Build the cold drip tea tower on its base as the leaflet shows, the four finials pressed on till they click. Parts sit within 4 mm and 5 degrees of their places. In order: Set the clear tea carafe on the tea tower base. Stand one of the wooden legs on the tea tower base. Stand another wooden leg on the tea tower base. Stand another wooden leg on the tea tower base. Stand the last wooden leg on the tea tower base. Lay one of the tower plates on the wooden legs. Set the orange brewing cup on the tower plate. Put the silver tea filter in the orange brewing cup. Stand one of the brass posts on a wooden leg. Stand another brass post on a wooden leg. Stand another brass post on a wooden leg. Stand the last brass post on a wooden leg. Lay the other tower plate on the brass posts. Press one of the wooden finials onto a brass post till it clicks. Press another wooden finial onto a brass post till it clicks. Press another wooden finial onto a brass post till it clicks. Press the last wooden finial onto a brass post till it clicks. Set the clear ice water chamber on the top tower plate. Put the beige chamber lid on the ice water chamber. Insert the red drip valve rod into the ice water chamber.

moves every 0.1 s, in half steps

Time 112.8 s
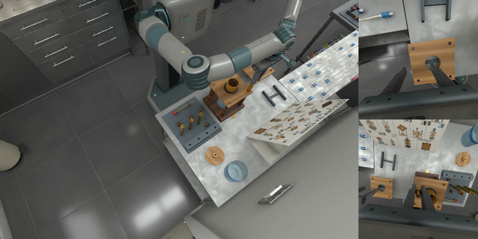C568 R594706385500600500417500444029e515649355 L642762461500600500417500444082e664677541

hold
hold
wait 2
R497480500e500484506
R497458500
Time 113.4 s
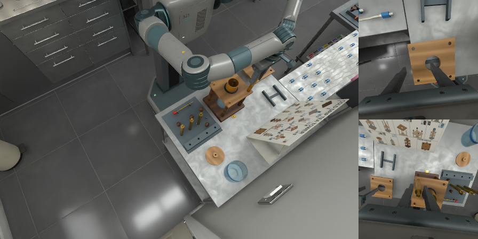C568 R594706386500600500417500444035e515649355 L642762461500600500417500444082e664677541

R497422500
R494394500
R484390497
R468406488500500500509e475442510
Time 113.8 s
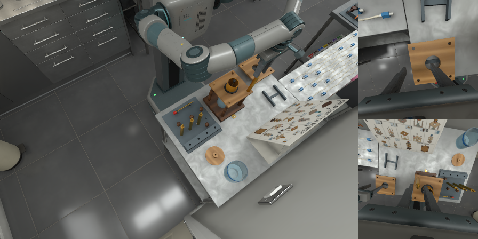C568 R593690385500600500417500444035e514641358 L642762461500600500417500444082e664677541

R437456474e447466485
R412504460
R392546450
R383566448
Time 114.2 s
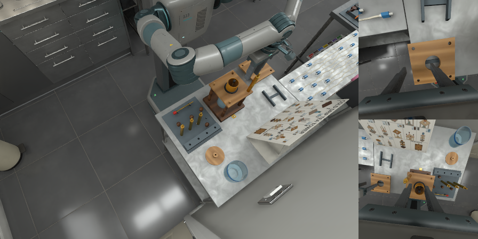C568 R580691379500600500417500444044e502638353 L642762461500600500417500444082e664677541

R382576450 L497498500
R382578450e387552449
R383578451e384550457
R382578450
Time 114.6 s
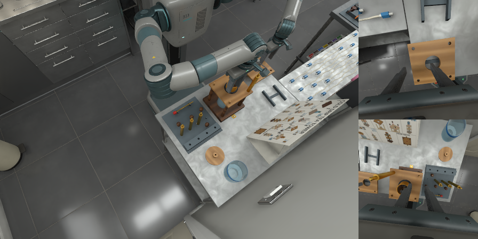C568 R561703370500600500417500444044e484646344 L642762461500600500417500444082e664677541

R382578450
R382578450
R385580450
R388582452
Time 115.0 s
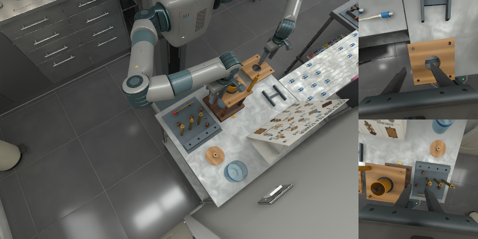C568 R543716362500600500417500444044e464655339 L642762461500600500417500444082e664677542

R401584458
R420582467e418550500
R448568478
R472550489
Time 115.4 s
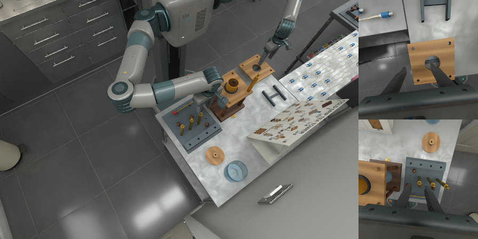C568 R531729356500600500417500444044e448664339 L642762461500600500417500444082e664677542

R489532498
R496518499
hold
R497502500
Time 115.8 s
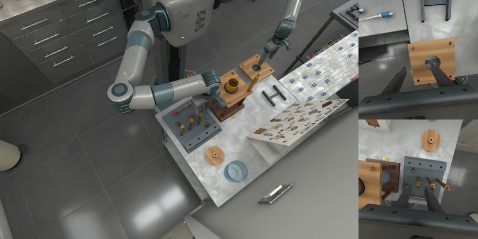C568 R530733356500600500417500444044e447667339 L642762461500600500417500444082e664677542

hold
hold
R499510502
R497526500
R497552500
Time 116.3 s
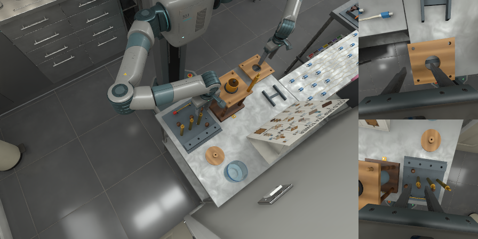C568 R530735356500600500417500444044e447667339 L642762461500600500417500444082e664677541

R497574500
R497584500
R497580500
R497560500
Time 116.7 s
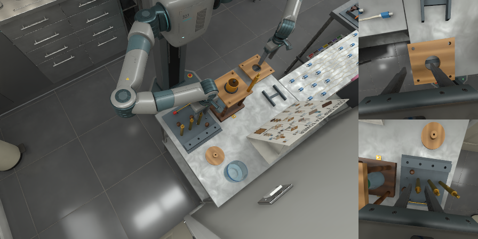C568 R530748356500600500417500444044e447675338 L642762461500600500417500444082e664677541

R497542500e503518500
hold
hold
R499502502
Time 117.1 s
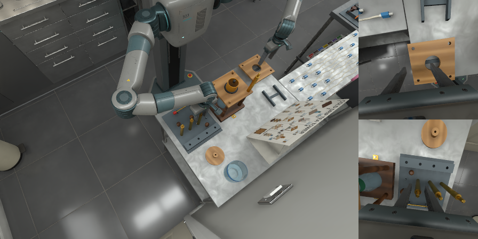C568 R530752356500600500417500444044e447677338 L642762461500600500417500444082e664677541

hold
hold
R499498502500500500465
hold
hold
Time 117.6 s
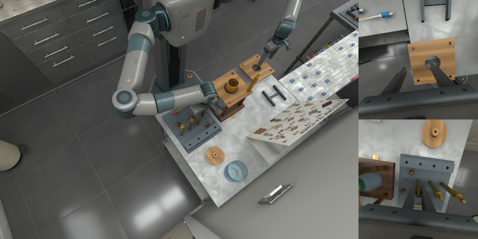C568 R530752356500600500417500444018e448677338 L642762461500600500417500444082e664677541

hold
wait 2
R497482500
R499462502
R502426507
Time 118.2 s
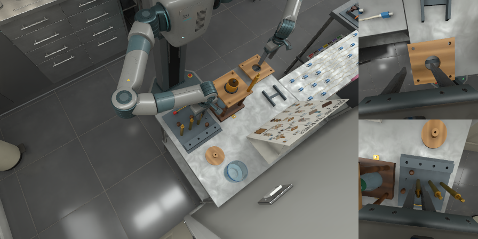C568 R530750356500600500417500444018e447676338 L642762461500600500417500444082e664677541

R508396515
R520376531
R533372545e547426501
R542374558e565420504
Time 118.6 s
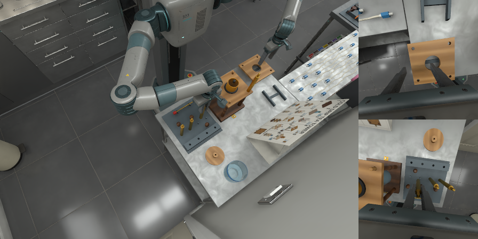C568 R533733359500600500417500444018e451667338 L642762461500600500417500444082e664677541

R550376565
R551378569
R552380572
R553384573
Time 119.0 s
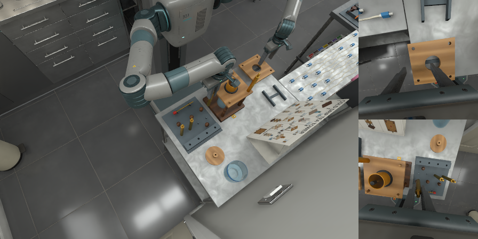C568 R542713370500600500417500444018e463654340 L642762461500600500417500444082e664677541

R556388576e583418527
R561396582
R565404589
R572422597
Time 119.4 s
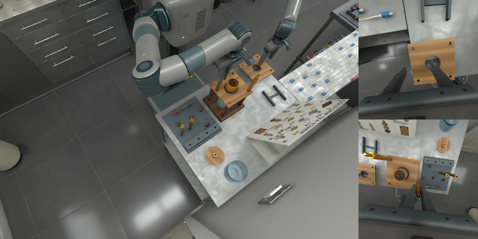C568 R551696383500600500417500444018e477640345 L642762461500600500417500444082e664677541

R578442605
R582472609e615458550
R584496611e618470553
R579516607e612484551
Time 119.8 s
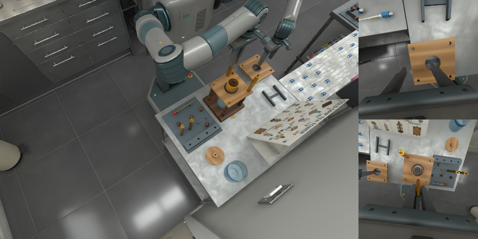C568 R565689400499600500417499444018e495632353 L642762461500600500417500444082e664677541

R569530595e604500546
R549540569e574510530
R527546539
R511538518
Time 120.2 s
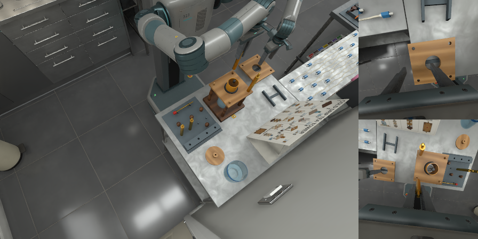C568 R575695413499600500417499444018e509632359 L642762461500600500417500444082e664677541

R500528506
R497518503
R497512503
hold
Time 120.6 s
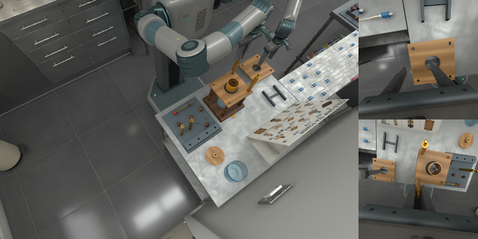C568 R575699413500600500417500444018e510635358 L642762461500600500417500444082e664677541

hold
hold
R496498499
hold
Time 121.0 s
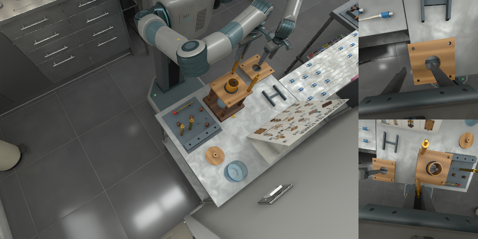C568 R575700413500600500417500444018e510635358 L642762461500600500417500444082e664677541

hold
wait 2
R497502500
R498506499
R498510499
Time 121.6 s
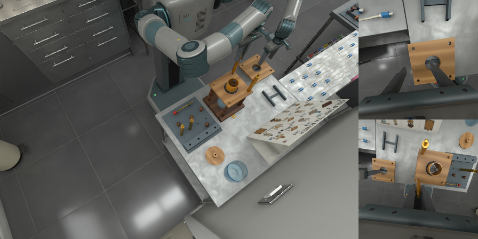C568 R575700413500600500417500444018e510635358 L642762461500600500417500444082e664677541

R498512499
R497512500
R497512500
R497512500
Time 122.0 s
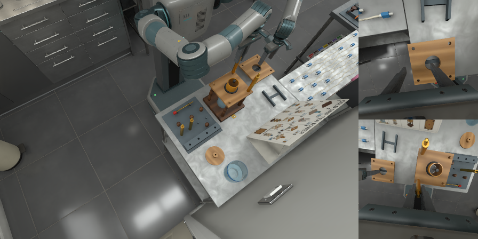C568 R575703413500600500417500444018e511637358 L642762461500600500417500444082e664677541

R497512500
R497514500
R497514500
R497512500
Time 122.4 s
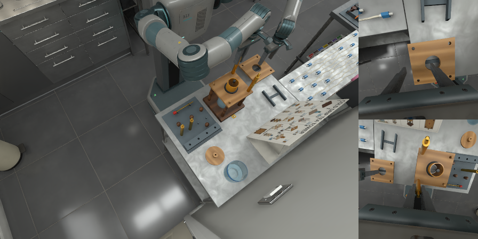C568 R575705413500600500417500444018e511638357 L642762461500600500417500444082e664677541

R497510500
R496506502
hold
hold
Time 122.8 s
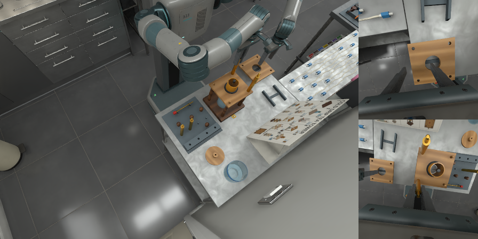C568 R575707413500600500417500444018e511639357 L642762461500600500417500444082e664677541

R497500500
hold
hold
R497500500500500500517
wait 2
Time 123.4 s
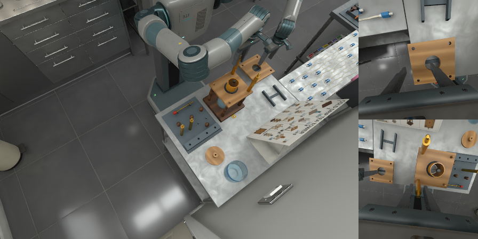C568 R575707413500600500417500444035e511639357 L642762461500600500417500444082e664677541

hold
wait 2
R497482500
R497460500
R497424500
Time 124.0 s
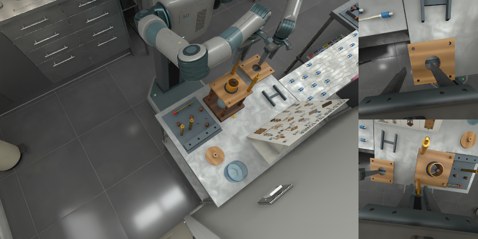C568 R575704413500600500417500444035e511638357 L642762461500600500417500444082e664677541

R493396499e484446518
R482396487e470448511
R467416468e453462496
R444462443e431494469
